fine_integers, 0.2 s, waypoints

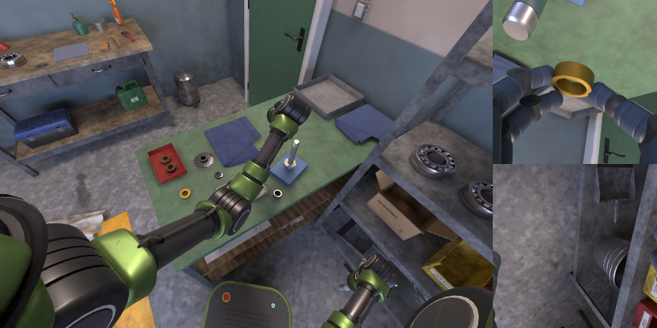R 288 -399 722, 32 -27 -91, 68 -60 42, 126, tips 0 -75 146, 12 74 147, -12 74 147. L 728 -60 1065, 48 -31 -82, 36 92 -14, 24, tips 0 20 144, 12 -25 147, -12 -17 145. Base. Camera 106 10 1642, 58 9 -81, 15 -99 0
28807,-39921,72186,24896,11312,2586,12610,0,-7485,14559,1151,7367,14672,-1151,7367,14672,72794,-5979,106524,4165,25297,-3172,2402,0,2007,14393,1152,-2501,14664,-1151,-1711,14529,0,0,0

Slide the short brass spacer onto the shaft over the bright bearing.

28817,-39924,72177,24890,11311,2589,12610,0,-7483,14560,1151,7361,14675,-1152,7361,14675,69452,-10225,106896,4169,25320,-3181,958,0,570,13894,1151,-757,14135,-1152,-868,14198,7,-1,-4
